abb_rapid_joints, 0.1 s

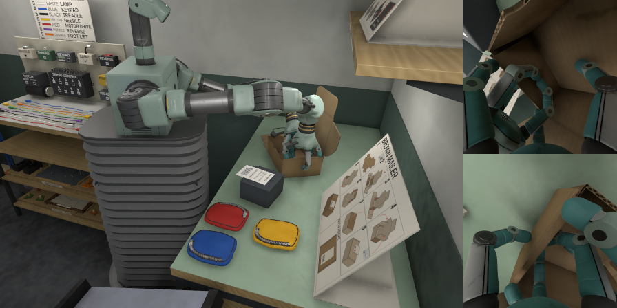R joints 99 8 -120 67 -93 81 112, 583 -53 41, -1 -2 -100, -13 99 -2, 13, tips 0 -23 133, 9 4 132, -9 4 132. L joints 63 21 -61 81 -117 78 124, 580 -30 65, 10 -69 -72, -9 71 -69, 132, tips 0 70 147, 64 -41 146, -64 -41 146. Torso joints 309. Base. Camera 304 -1028 645, 1 87 -49, 100 -1 1
T_ROB_R: MoveAbsJ [98.9,7.9,-120.2,67.3,-92.8,81.3,112.2], vmax, fine, tool0;
T_ROB_R: g_MoveTo 12.6;
T_ROB_R: Set_thumb [0.0,-23.4,133.2];
T_ROB_R: Set_index [8.8,4.4,132.1];
T_ROB_R: Set_middle [-8.7,4.5,131.7];
T_ROB_L: MoveAbsJ [63.0,21.2,-60.6,81.4,-117.0,77.6,123.5], vmax, fine, tool0;
T_ROB_L: g_MoveTo 131.9;
T_ROB_L: Set_thumb [0.0,69.6,146.8];
T_ROB_L: Set_index [64.5,-41.2,145.6];
T_ROB_L: Set_middle [-63.7,-40.9,146.5];
Set_torso [308.9];
Set_base [0.0,0.0,0.0];

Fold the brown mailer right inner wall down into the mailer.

T_ROB_R: MoveAbsJ [98.9,7.9,-120.1,66.8,-92.7,81.5,111.7], vmax, fine, tool0;
T_ROB_R: g_MoveTo 37.7;
T_ROB_R: Set_thumb [0.0,-29.3,132.8];
T_ROB_R: Set_index [21.2,12.2,132.5];
T_ROB_R: Set_middle [-22.3,12.8,132.3];
T_ROB_L: MoveAbsJ [62.6,20.5,-61.6,80.4,-118.0,77.6,123.6], vmax, fine, tool0;
T_ROB_L: g_MoveTo 116.9;
T_ROB_L: Set_thumb [0.0,79.2,145.3];
T_ROB_L: Set_index [60.9,-23.1,148.6];
T_ROB_L: Set_middle [-56.8,-26.8,150.9];
Set_base [0.1,0.2,0.0];
